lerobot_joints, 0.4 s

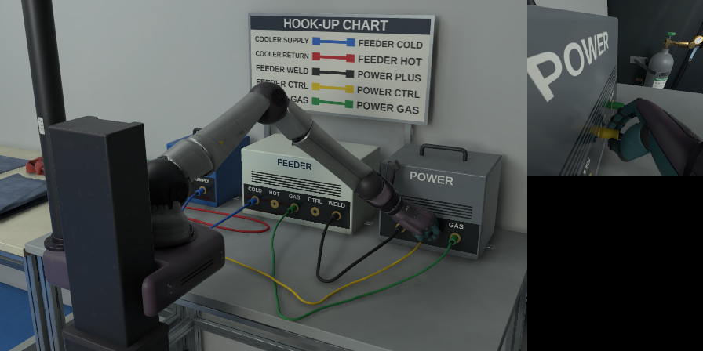R joints 11 70 -27 68 127 -10 -35, 696 -370 880, 58 -5 -81, -9 -100 0, 11, tips 11 33 123, 24 59 125, 6 60 125, -10 43 56, -22 41 51. Torso joints 735. Base. Camera -824 -765 1547, 82 49 -31, 51 -86 -2
{"j1.pos": 10.7, "j2.pos": 70.2, "j3.pos": -26.7, "j4.pos": 68.0, "j5.pos": 127.2, "j6.pos": -10.2, "j7.pos": -34.8, "grip.pos": 12, "thumb_x.pos": 10.8, "thumb_y.pos": 33.5, "thumb_z.pos": 123.4, "index_x.pos": 23.8, "index_y.pos": 58.7, "index_z.pos": 124.7, "middle_x.pos": 6.4, "middle_y.pos": 60.5, "middle_z.pos": 125.2, "ring_x.pos": -10.1, "ring_y.pos": 42.8, "ring_z.pos": 55.9, "little_x.pos": -21.7, "little_y.pos": 41.4, "little_z.pos": 51.4, "t1.pos": 735.1, "forward.pos": 0.0, "left.pos": 0.0, "turn_left.pos": 0.0}

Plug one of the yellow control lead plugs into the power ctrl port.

{"j1.pos": 8.8, "j2.pos": 70.5, "j3.pos": -31.1, "j4.pos": 70.6, "j5.pos": 126.1, "j6.pos": -4.2, "j7.pos": -32.0, "grip.pos": 0, "thumb_x.pos": 18.7, "thumb_y.pos": 66.6, "thumb_z.pos": 108.4, "index_x.pos": 20.9, "index_y.pos": 43.0, "index_z.pos": 118.5, "middle_x.pos": 5.2, "middle_y.pos": 43.2, "middle_z.pos": 116.6, "ring_x.pos": -10.4, "ring_y.pos": 42.3, "ring_z.pos": 56.3, "little_x.pos": -21.2, "little_y.pos": 41.0, "little_z.pos": 51.9, "t1.pos": 735.0, "forward.pos": 0.3, "left.pos": -0.1, "turn_left.pos": 0.0}
